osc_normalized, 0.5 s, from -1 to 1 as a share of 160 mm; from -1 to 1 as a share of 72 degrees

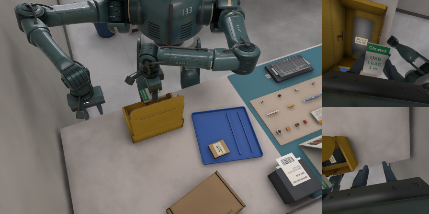R 454 -281 143, 1 0 -100, 35 -94 0, 40. L 341 -70 118, 0 0 -100, -94 -35 0, 57. Base. Camera 864 -18 865, -52 -2 -86, -2 100 -1

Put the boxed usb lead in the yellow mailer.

[0.000, 0.000, 0.000, 0.000, 0.000, 0.000, 0.27, 0.411, -0.101, -0.071, 0.000, 0.000, 0.000, 0.01, 0.000, 0.000, 0.000]
